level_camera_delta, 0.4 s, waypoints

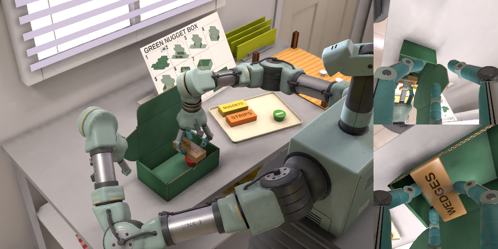R 18 1047 1196, 1 100 0, -97 1 25, 53, tips 0 -33 146, 34 20 147, -28 13 145. L -194 945 1000, 7 91 41, -97 16 -18, 45, tips 0 30 146, 27 -15 147, -26 -15 147. Base. Camera 1164, 0 63 78, 100 0 0

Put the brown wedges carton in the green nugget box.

R480503491500501501485t500507498i484490496m510499497 L501500501500500500499t500500500i500500500m500499500 B500500500
